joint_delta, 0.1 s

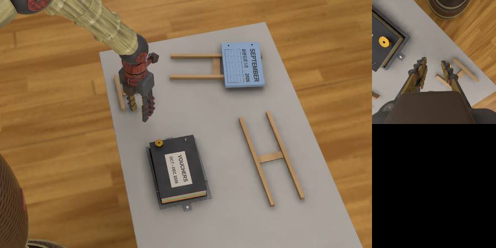R joints -24 37 34 81 0 28 161, 569 247 63, -1 0 -100, -69 73 1, 42. Torso joints 392. Base. Camera 481 -736 1455, 13 54 -83, 97 -24 -1

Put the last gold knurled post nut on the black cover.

R484504498495500502517500 B500500500
